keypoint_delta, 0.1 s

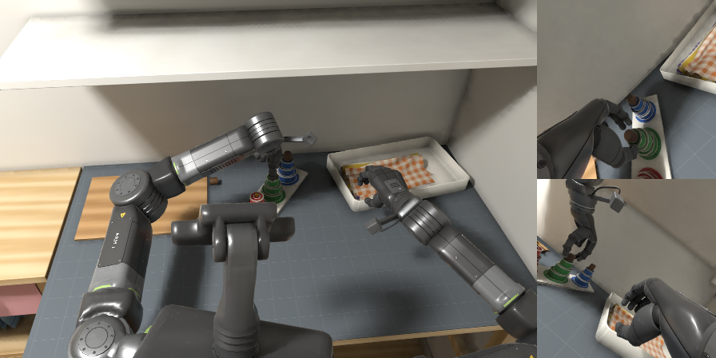R 246 748 792, -19 79 58, -24 -61 75, 30, tips 15 24 124, 21 69 125, 4 69 125, -13 70 122, -28 72 109. L 17 755 878, 0 100 0, -7 0 -100, 34, tips 15 -22 124, 23 -71 125, 6 -71 125, -10 -40 66, -22 -39 59. Base. Camera 855, 0 67 74, 100 -1 0

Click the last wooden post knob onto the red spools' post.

R500500500499497503501503496t500500500i500501500m500500500r500500500l500500500 L500481500500501495501501504t500500500i500500500m500500500r500500500l500500500 B500500500
